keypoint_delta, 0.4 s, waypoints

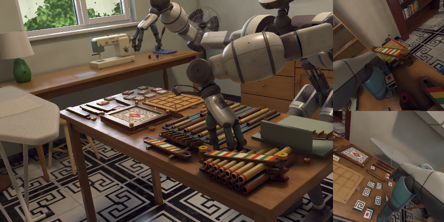R -117 203 1784, 0 100 0, -83 0 -56, 119, tips 21 -14 152, 30 130 154, 6 130 155. L 132 443 926, -1 100 0, -54 0 84, 46, tips 22 -25 153, 30 -92 154, 6 -92 154. Base. Camera 1265, -3 31 95, 99 10 0

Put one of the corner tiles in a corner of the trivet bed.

R500500500 L498446530511500489488499511t501492498i500505499m500504499
